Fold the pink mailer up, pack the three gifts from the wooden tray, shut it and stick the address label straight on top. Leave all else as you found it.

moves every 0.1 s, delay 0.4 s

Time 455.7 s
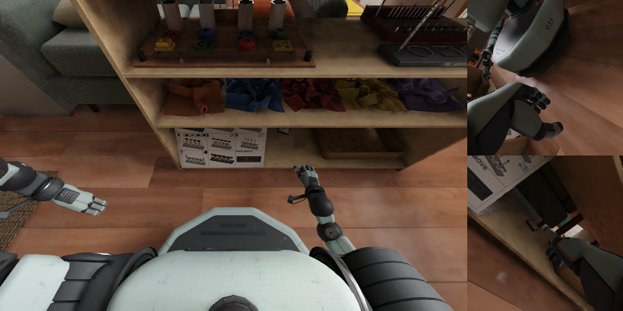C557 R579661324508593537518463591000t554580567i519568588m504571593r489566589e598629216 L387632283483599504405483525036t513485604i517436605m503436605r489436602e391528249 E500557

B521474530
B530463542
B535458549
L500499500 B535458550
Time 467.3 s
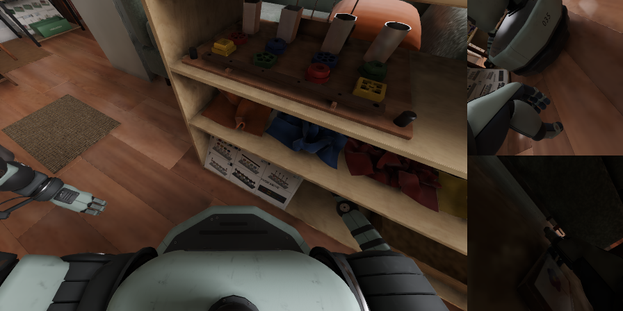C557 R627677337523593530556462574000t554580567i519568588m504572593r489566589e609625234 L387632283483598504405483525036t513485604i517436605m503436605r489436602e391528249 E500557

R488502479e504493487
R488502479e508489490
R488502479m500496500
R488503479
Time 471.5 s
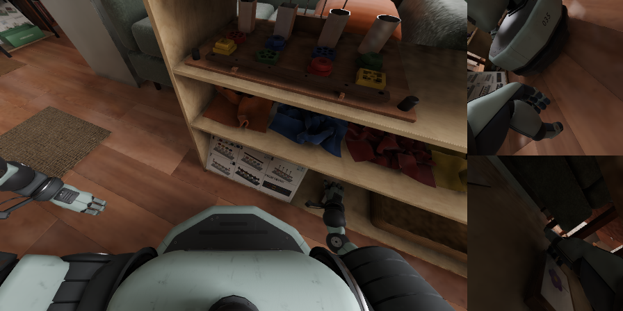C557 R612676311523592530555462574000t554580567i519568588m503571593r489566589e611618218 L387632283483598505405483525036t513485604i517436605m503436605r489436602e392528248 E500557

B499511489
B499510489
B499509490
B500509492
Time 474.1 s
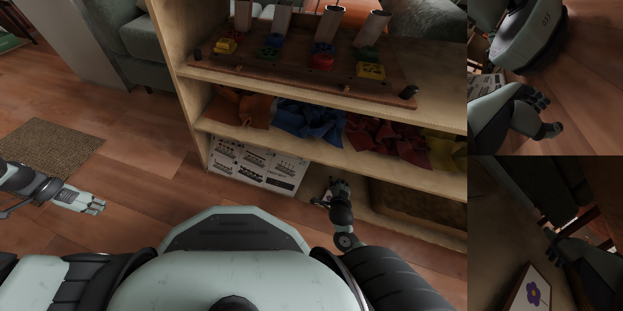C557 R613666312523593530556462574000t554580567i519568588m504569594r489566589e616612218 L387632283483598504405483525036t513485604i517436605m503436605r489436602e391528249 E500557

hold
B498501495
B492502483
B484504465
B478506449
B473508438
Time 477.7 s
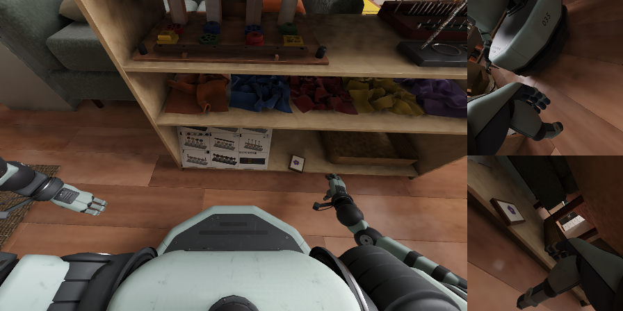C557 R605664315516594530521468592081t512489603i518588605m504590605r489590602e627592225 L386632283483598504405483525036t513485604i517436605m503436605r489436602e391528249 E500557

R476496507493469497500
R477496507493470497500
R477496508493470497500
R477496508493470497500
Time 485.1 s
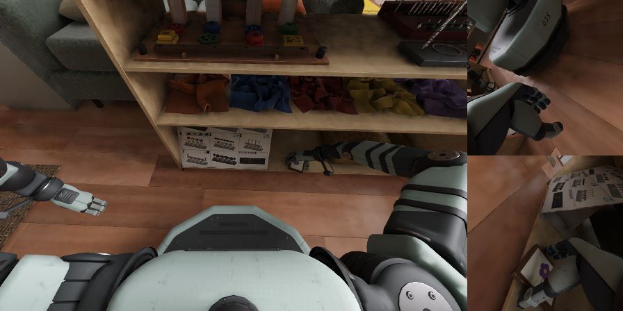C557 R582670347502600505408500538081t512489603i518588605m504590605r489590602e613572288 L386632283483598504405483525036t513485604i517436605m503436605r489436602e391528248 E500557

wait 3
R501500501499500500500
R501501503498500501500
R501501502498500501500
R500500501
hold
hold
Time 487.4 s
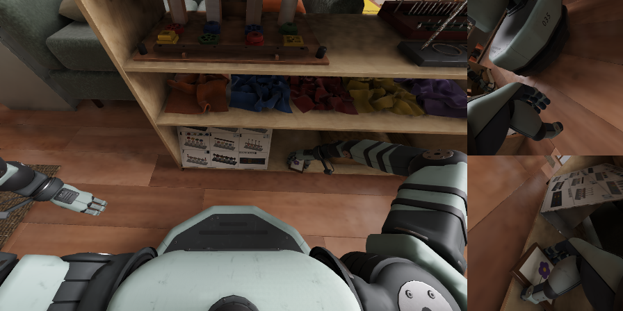C557 R582670348501600503408500538070t513498604i518583606m504579605r490579602e612573289 L386632283483598504405483525036t513485604i517436605m503436605r489436602e391528248 E500557

Rt499522499
Rr501494501
Rt499523498r501494501
R500498498
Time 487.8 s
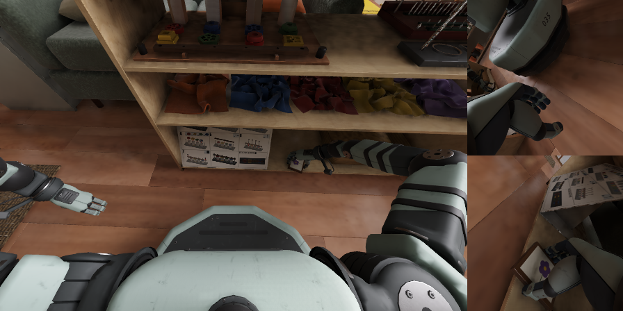C557 R582670348501600503408500538066t514503605i518582606m504580605r489580602e612573289 L386632283483598504405483525036t513485604i517436605m503436605r489436602e391528248 E500557

R499495497
R499493496
R498493496
R499495496
Rt498523499r500495500
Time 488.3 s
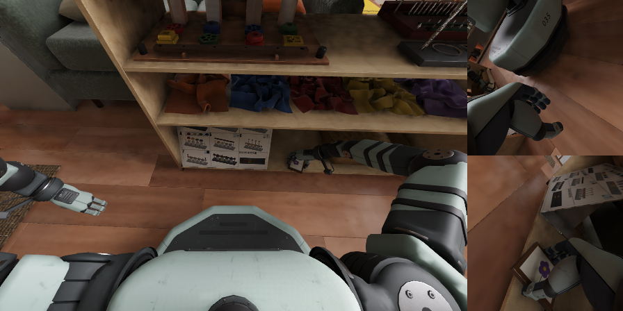C557 R582670347501600502408500538066t514502605i518581607m503579605r490579602e612573289 L386632283483598504405483525036t513485604i517436605m503436605r489436602e391528248 E500557

hold
hold
R499498491
R499498481e511498486
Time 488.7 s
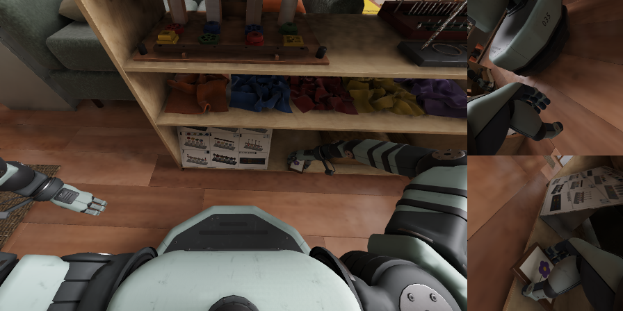C557 R582668346501600503408500538066t514502605i518581607m503579605r490579602e613570287 L386632283483598504405483525036t513485604i517436605m503436605r489436602e391528248 E500557

R499496474
R499495471
R497491468
R496488465
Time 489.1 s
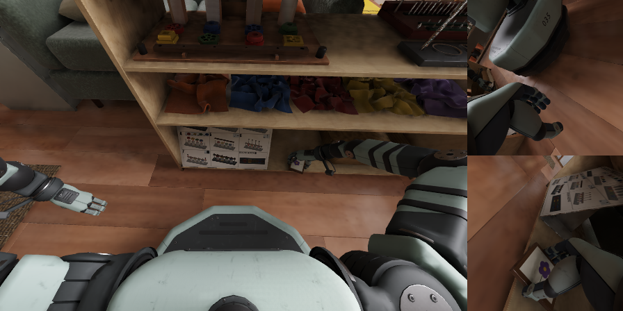C557 R582668344501600503408500538066t513502605i518581607m503579605r489579602e614570287 L386632283483598504405483525036t513485604i517436605m503436605r489436602e391528248 E500557

R495485464
R495483465499501500500
R494479468499503500500e516505458
R493473472500505501500e515514451
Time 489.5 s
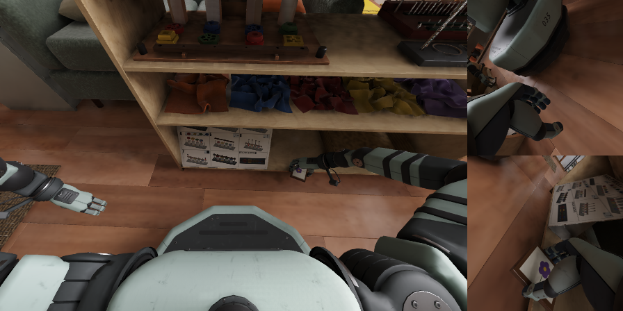C557 R581665333501600503408500538066t513502605i518581607m503579605r489579602e620567277 L386632283483598504405483525036t513485604i517436605m503436605r489436602e391528248 E500557

R493467480500508501500
R492462488499511500500
R493458494499513500500
R494457498499514500500
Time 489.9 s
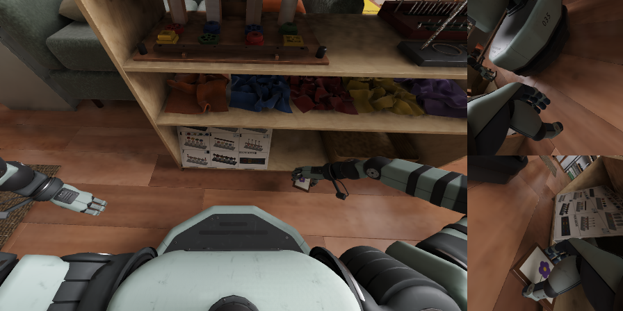C557 R579658318501600502409500540066t513502605i518581607m503579605r489579602e627567262 L386632283483598504405483525036t513485604i517436605m503436605r489436602e391528248 E500557

R494458500499514500500
R494458500499514500500
R494457500499514501500
R493457500499514501500
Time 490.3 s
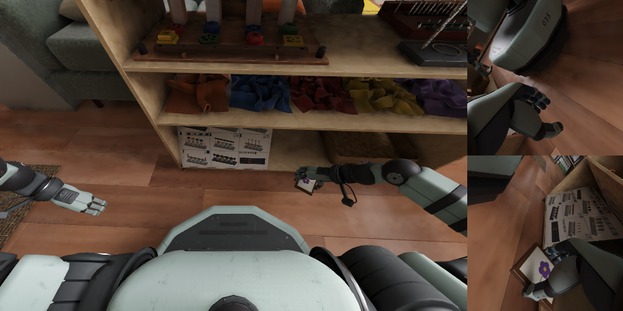C557 R576643313501600502415500553066t513502605i518581607m503579605r489579602e631575245 L386632283483598505405483525036t513485604i517436605m503436605r489436602e391528248 E500557

R493457500499514500500
R494460500499514500500
R496474500500509500500
hold
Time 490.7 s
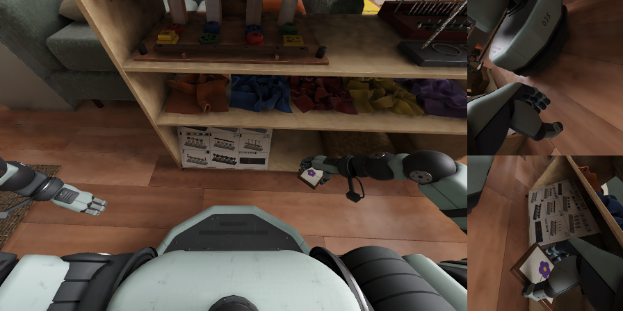C557 R573625313500600501428499570066t513502605i518581607m503579605r489579602e631576243 L386632283483598504405483525036t513485604i517436605m503436605r489436602e391528248 E500557

hold
Rt498523498i499493501m501492500r501495500
hold
hold
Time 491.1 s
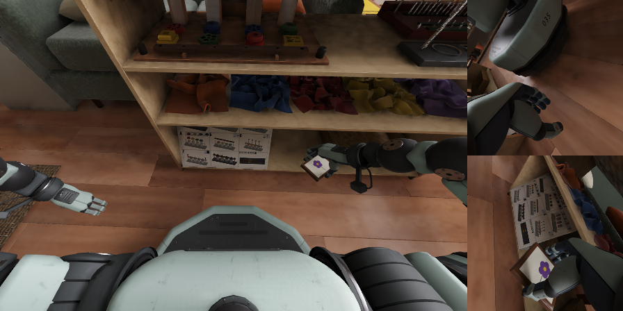C557 R571610313500600500442500581066t513502605i518581607m503579605r489579602e630569247 L387632283483598504405483525036t513485604i517436605m503436605r489436602e391528248 E500557

R500499500 L500499500
R500496500 L500496500
R500493500e500493500 L500493500e500493500
R501489500e500489500 L500490499e499489501
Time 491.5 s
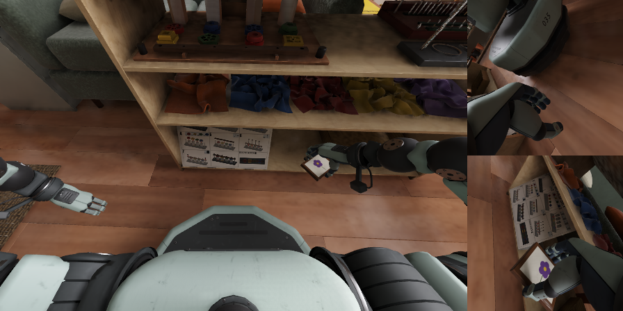C557 R571610313500600500442500581065t512502605i517581607m504579605r489579602e630569247 L386632283483598504405483525036t513485604i517436605m503436605r489436602e391528248 E500557

R500486499e500486500 L500487499e499486501
R500484499e500484500 L500484500e500484500
R500480499e500480500 L500480500e500481500
R500477500e500477501 L500477500e500478500
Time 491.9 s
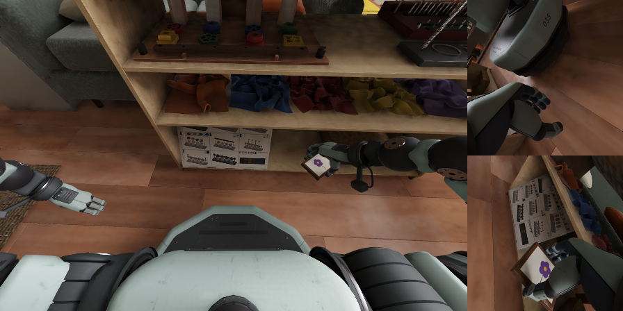C557 R571610313500600500442500581065t512502605i517581607m504580605r490580602e630568247 L386631283483598504405483525036t513485604i517436605m503436605r489436602e392528248 E500557

R500474500e500476501 L500474500e501476499
R500473500t500523499m500491500r500494501e500476501 L500473500e502475499
R500474499e500476501 L500474499e501476499
R500476499e500476500 L500476499e500477500
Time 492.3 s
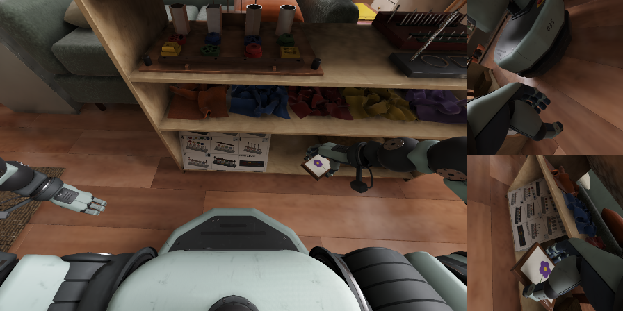C557 R571610313500600500442500581065t512502605i517581607m504580605r490580602e630569247 L386632283483598504405483525036t513485604i517436605m503436605r489436602e391528248 E500557

R500476500e500476500 L501477500e500477500
R501477500e500477500 L500477500e500478501
R501478499e500478500 L500477500e500478500
R500477499e500478500 L500477499e500478500
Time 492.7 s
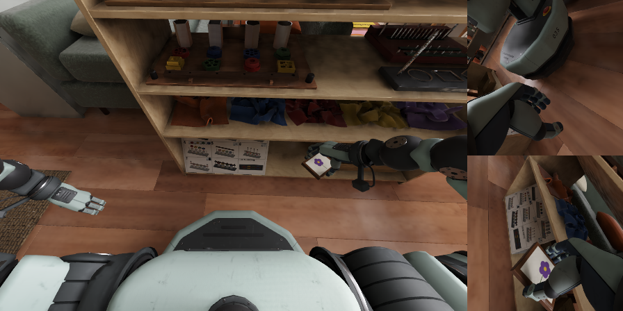C557 R571609313500600500442500581065t512502605i517581607m504580605r489579602e630568247 L386630283483598505405483525036t513485604i517436605m503436605r489436602e392527248 E500557

R500476500e500477501 L500477499e500478500
R500478500e500477501 L500478500e500479501
R500480500e500479500 L500480500e499480501
R500478499e500479500 L500479500e500479501
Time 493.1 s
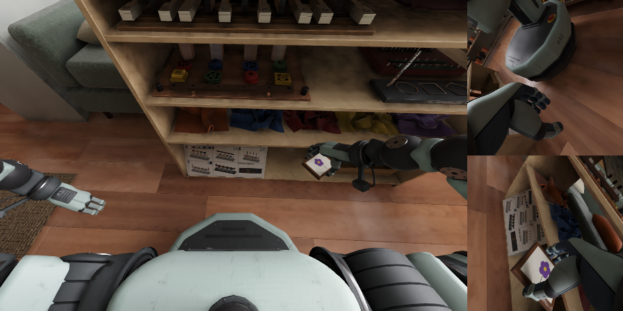C557 R571609313500600500442500581065t512502605i517581607m503580605r489579602e630568247 L386630283483598504405483525036t513485604i517436605m503436605r489436602e392527248 E500557

R500478499e500478500 L500478499e500478500
R500476500e500477501 L500476499e500477500
R500477500e500477501 L500477499e500478500
R500479499e500478500 L500478500e500479501
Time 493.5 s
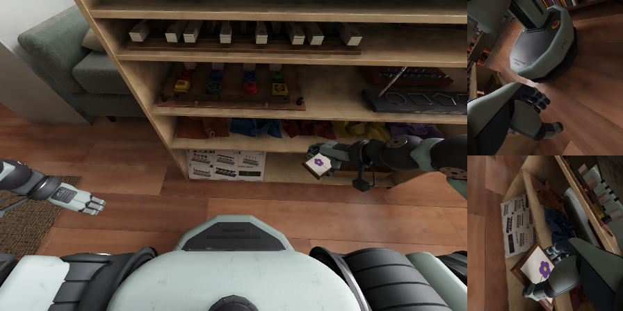C557 R571609313500600500442500581065t512502605i517581607m503580605r489579602e630568247 L386630283483598504405483525036t513485604i517436605m503436605r489436602e392527248 E500557

R500477499e500478500 L500478500e500479500
R500479499e500479500 L500480500e499480501
R500478499e500478500 L500478499e500479500
R500478500e500478500 L501478499e500479500
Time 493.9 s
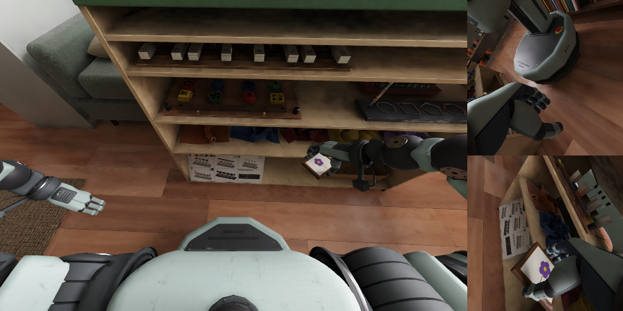C557 R571609313500600500442500581065t512502605i517581607m503580605r489579602e630568247 L386630283483598504405483525036t513485604i517436605m503436605r489436602e392527248 E500557

R501478500e500478501 L501478499e500479500
R501478499e500478501 L500478500e500478501
R500476499t501523498i500493501r501495500e500477501 L500476500e500477501
R500477499e500477500 L500477500e500478501
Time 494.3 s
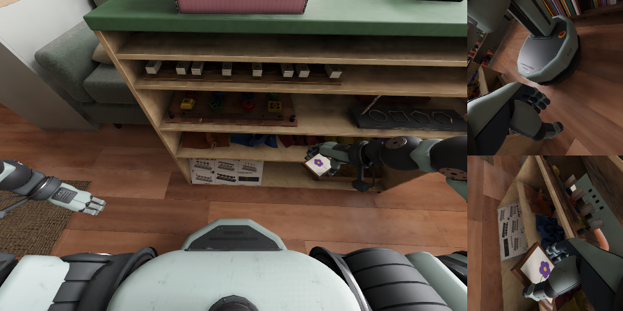C557 R571609313500600500442500581065t512502605i517581607m503580605r489579602e630568247 L386630283483598504405483525036t513485604i517436605m503436605r489436602e392527248 E500557

R500478500e500477500 L500478499e500479501
R500477500e500478501 L500478499e500479500
R500479499e500479501 L500479499e500479500
R500480499e500479500 L500479500e499480501
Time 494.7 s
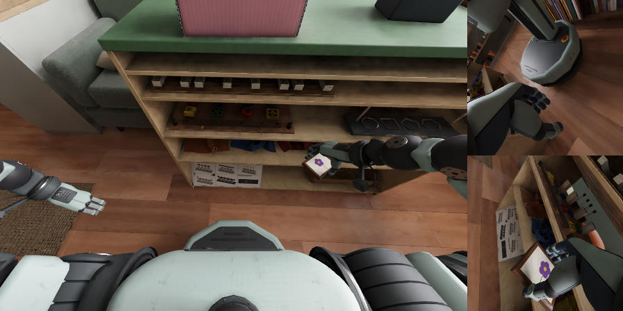C557 R571608313500600500442500581065t512502605i517581607m503580605r489579602e630568247 L386630283483598504405483525036t513485604i517436605m503436605r489436602e392527248 E500557

R500477500e500478500 L500478500e500479501
R500477499e500478500 L500478500e500479500
R500478499e500479500 L500478499e500479500
R500479499t499522499r500494501e500479500 L500478499e500479500
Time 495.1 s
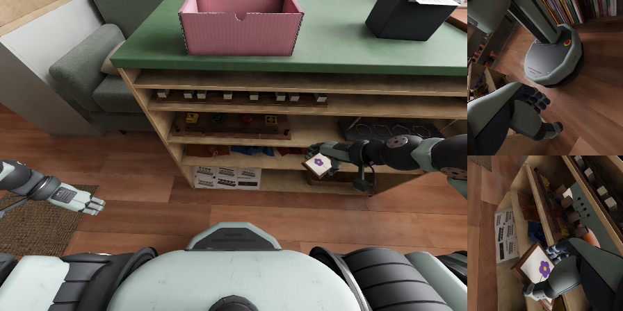C557 R571609313500600500442500581065t513503605i517581606m503580605r489579602e630568247 L386630283483598505405483525036t513485604i517436605m503436605r489436602e392527248 E500557

R501479500e500479500 L500479499e500479501
R501478500e500478500 L500479499e500479501
R500478499t498522498i501493501r501495500e500478500 L500479499e500479501
R500478499e500478500 L500478500e500479500
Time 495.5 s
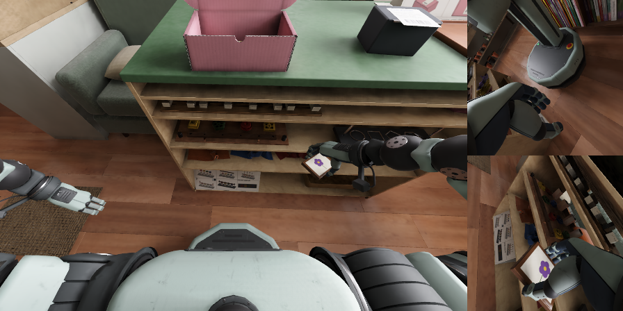C557 R571608313500600500442500581065t513503605i517581606m503580605r489579602e630568247 L386630283483598505405483525036t513485604i517436605m503436605r489436602e392527248 E500557

R500481499e500479500 L501480500e499480501
R500483499e500480500 L501483500e497482502
R500487499e500484500 L500487499e497486502
R500490499e500489500 L499491499e499490501
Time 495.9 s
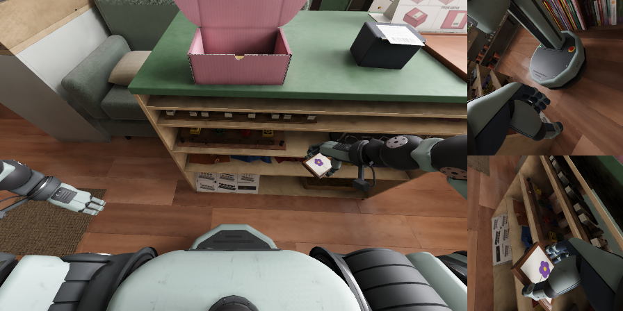C557 R571608313500600500442500581065t513502605i517581607m503580605r489579603e630568247 L386630283483598504405483525036t513485604i517436605m503436605r489436602e392527248 E500557

R500494500 L500494499
hold
R500498499
hold
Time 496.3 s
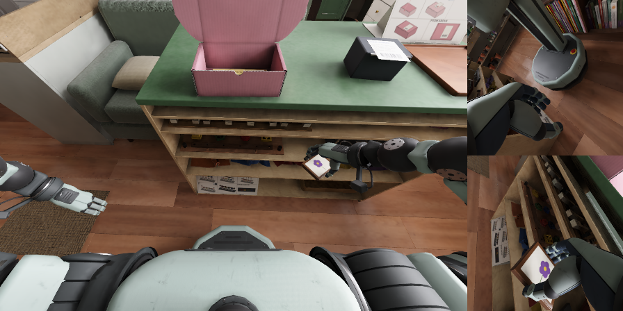C557 R571610313500600500442500581065t512502604i518580606m504580605r490580602e630569247 L387632283483599504405483525036t513485604i517436605m503436605r489436602e391528248 E500557

hold
hold
R501498500 L500498499
R501495500e500494501 L500495499e500496500
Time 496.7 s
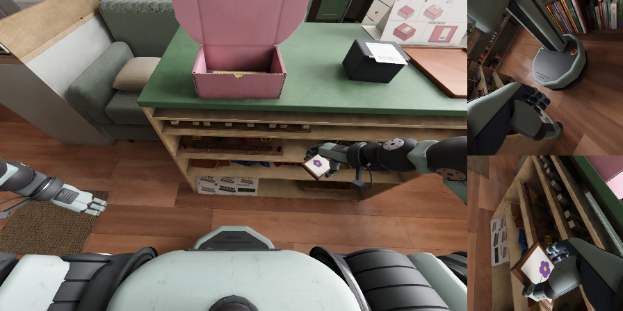C557 R571610313500600500442500581065t512502604i518580606m504580605r490580602e630569247 L386632283483598504405483525036t513485604i517436605m503436605r489436602e391528248 E500557

R500490499e500490501 L500491499e499491501
R500486499e500486500 L500486500e499487501
R500483499e500483500 L500483500e499483501
R500479499e500479501 L500479500e500480500
R500475499e500477501 L500475499e501477500
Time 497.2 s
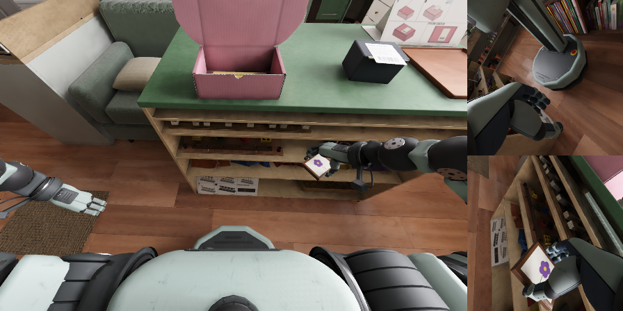C557 R571610313500600500442500581065t512502604i518580606m504580605r490580602e630569247 L386632283483598504405483525036t513485604i517436605m503436605r489436602e392529248 E500557

R500472499t500522499i499493502e500475501 L500472499e503475498
R500474499e500476501 L501474499e502476499
R501477499e500478501 L501478499e500479500
R501480499e500479500 L500479499e499480501
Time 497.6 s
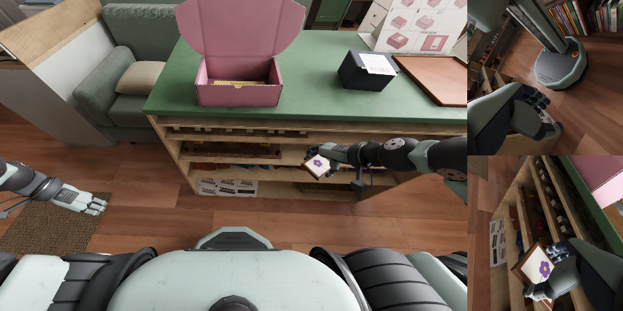C557 R571610313500600500442500581065t512502604i518580606m504580605r490580602e630570247 L386632283483598505405483525036t513485604i517436605m503436605r489436602e391529248 E500557

R500479499e500478500 L500479499e500479501
R500477499e500477501 L500478499e500478501
R500476499e500477501 L500477499e500478500
R500478499e500478501 L500478499e500479500
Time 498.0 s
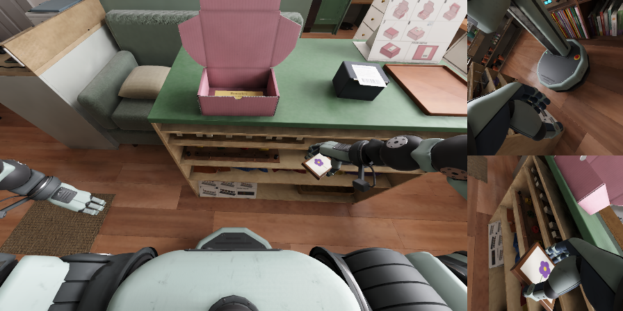C557 R571608313500600500442500581066t512502605i517581607m504580605r490579602e630569247 L387630283483598505405483525036t513485604i517436605m503436605r489436602e392528248 E500557

R500480499e500479501 L500479499e500480501
R500478500e500478501 L500478499e500479501
R500478499e500478500 L500478500e500479501
R501479499e500478500 L501479500e499480501
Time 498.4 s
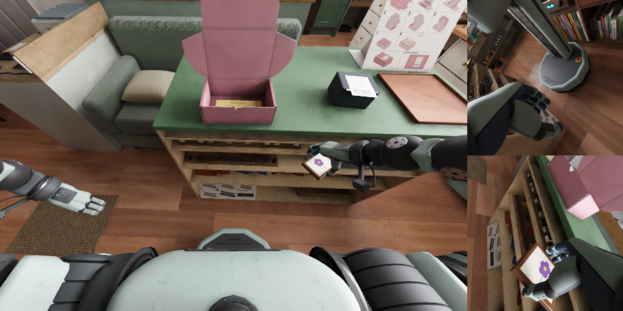C557 R571608313500600500442500581066t512502605i517581607m504579605r490579602e630569247 L386630283483598505405483525036t513485604i517436605m503436605r489436602e392528248 E500557

R501477499e500478500 L501478499e500479500
R500477499e500478501 L500478499e500479500
R500479499e500478501 L500479499e500479501
R500479499e500478501 L500478499e500479501
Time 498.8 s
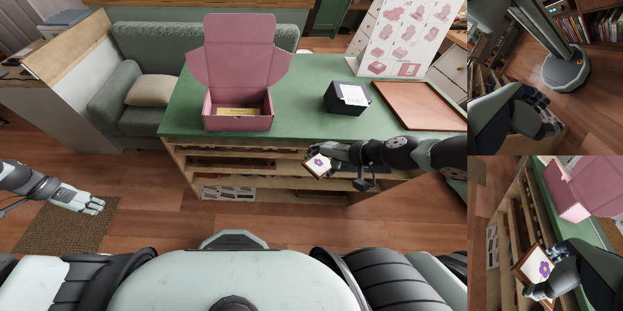C557 R571609313500600500442500581066t512502605i517581607m504579605r490579602e630569247 L386630283483598504405483525036t513485604i517436605m503436605r489436602e392528248 E500557

R500477499e500477501 L500477499e500478500
R500477499e500477501 L500477499e500478500
R500477499e500477501 L500478499e500478501
R501478499e500478500 L500478499e500479501
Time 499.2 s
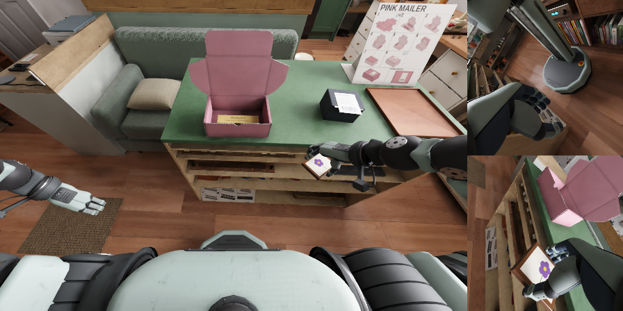C557 R571609313500600500442500581066t512502605i517581607m504579605r490579602e630569247 L386630283483598504405483525036t513485604i517436605m503436605r489436602e392528248 E500557

R501477499e500478500 L500477499e500478500
R500477499e500477501 L501477499e500478500
R500478499e500477501 L501478499e500478501
R500478499e500478500 L500479499e499479501
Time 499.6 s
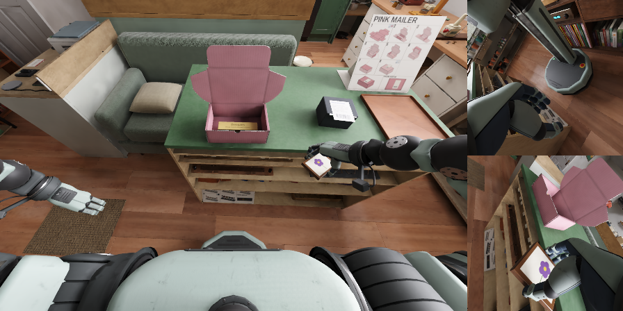C557 R571608313500600500442500581066t512502605i517581607m504579605r490579602e630569247 L386630283483598504405483525036t513485604i517436605m503436605r489436602e392528248 E500557

R500477499e500477500 L500477499e500479501
R500478499e500478500 L500478499e500479500
R500480499e500479500 L500481499e499481501
R501485499e500481500 L500485499e497483503
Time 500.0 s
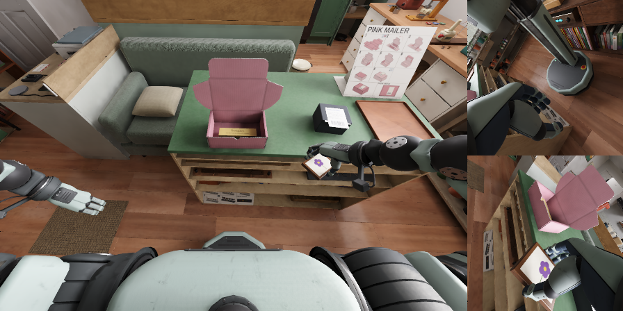C557 R571609313500600500442500581066t512502605i517581607m504579605r490579602e630569247 L387630283483598504405483525036t513485604i517436605m503436605r489436602e392528248 E500557

R500489499e500486500 L500489499e498488502
R500494499 L500494499e499494501
hold
hold
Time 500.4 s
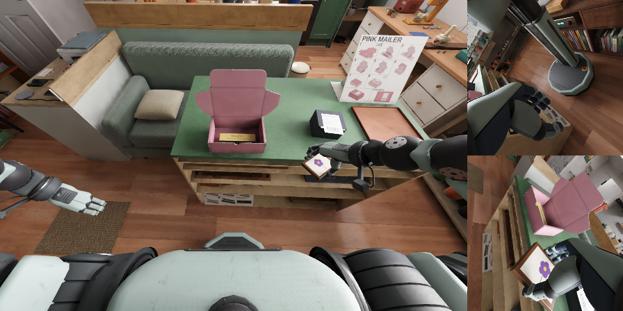C557 R571609313500600500442500581066t512502605i517581607m504579605r490579602e630569247 L386631283483598504405483525036t513485604i517436605m503436605r489436602e392529248 E500557

hold
hold
L500498499500499500500
Ri500492501r499495501 L500499499500498500500
L500500498501497500500
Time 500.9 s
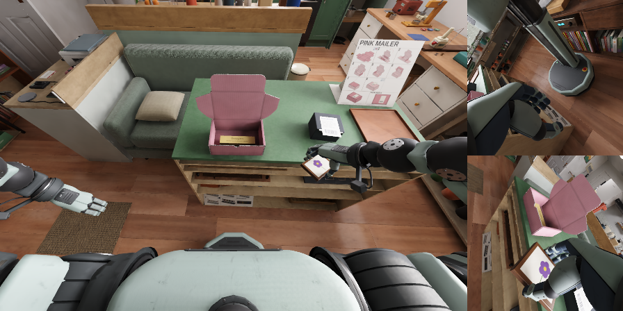C557 R571610313500600500442500581066t512502605i517581607m504579605r490579602e630569246 L386632283483598504405483525036t513485604i517436605m503436605r489436602e391528248 E500557

L500501497501495500500
L500501497501493499500
L500502497502492499500
L501503497502491498500e492509484
L502503497502489498500
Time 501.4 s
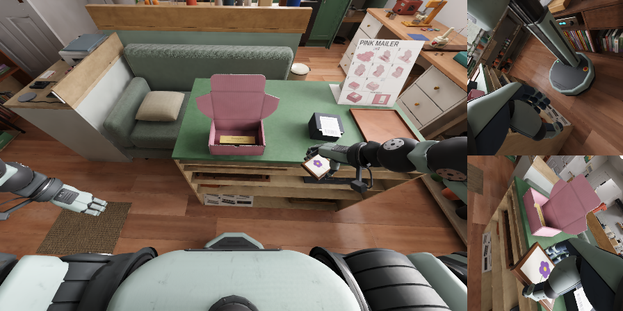C557 R571610313500600500442500581065t512502605i517580607m504579605r489579603e630569246 L386632282483598504404483522036t513485604i517436605m503436605r489436602e391529247 E500557

L503505498501488498500e492512483
L505506498501488497500e492514482
L507508499501487496500e491517481
L509508501501487495500e491519482
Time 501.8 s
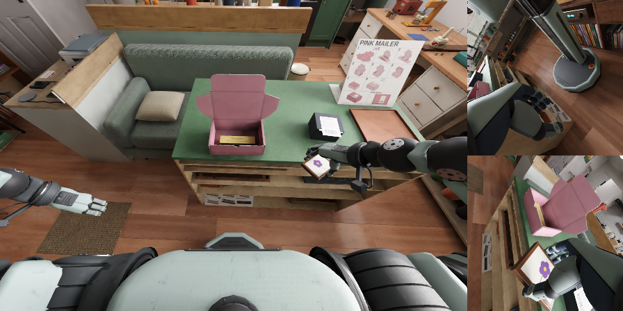C557 R571610313500600500442500581065t512502605i517580607m503579605r489579603e630569246 L387633282484599504402484511036t513485604i517436605m503436605r489436602e389531242 E500557

L512509503501487494500e491521483
Rr501496500 L515510505501487493500e491523484
L518510508500487493500e491525487
L520510510500487492500e492527491
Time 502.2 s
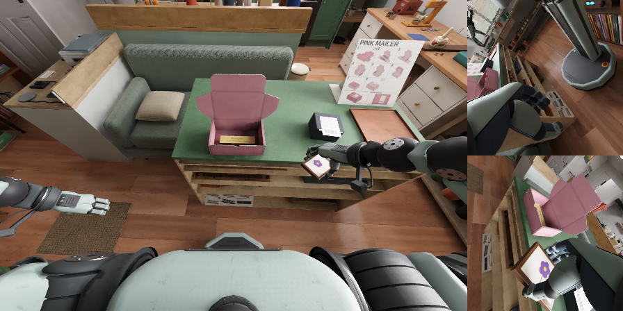C557 R571610313500600500442500581065t512502605i517580607m503579605r489579603e630569247 L389636281488599504401488493036t513485604i517436605m503436605r489436602e385536234 E500557

L523509513499488492500e492528494
L526507515499489491500e493529497
L528506517499491491500e493529499
L530504519498492492500e494530504
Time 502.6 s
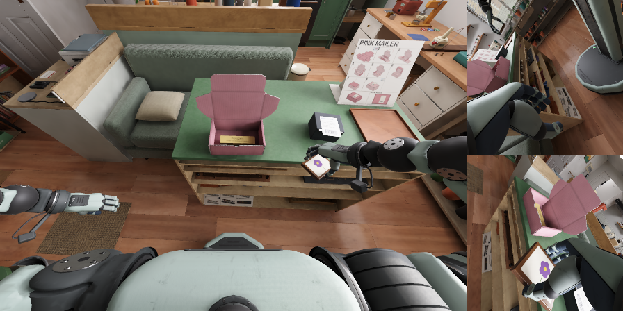C557 R571610313500600500442500581065t512502605i517580607m504579605r489579603e631569247 L395640284497600503403497474036t513485604i517436605m503436605r489436602e382546228 E500557

L532501521498493492500e495527508
L533499522498494492500e496524512
L533496523497495493500e497522517
L533493523497496495500e496519519
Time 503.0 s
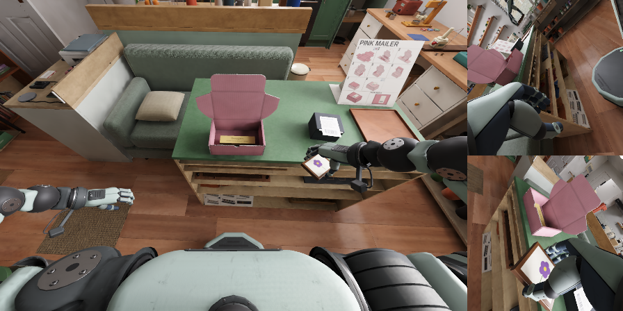C557 R571610313500600500442500581065t512502605i517580607m504579605r489579603e630569247 L406644291509600501409509459036t513485604i517436605m503436605r489436602e379558226 E500557

L532491522497497496500e497515521
L530489521498497497500e499511523
L529487520498497498500e500508523
L527485520498498500500
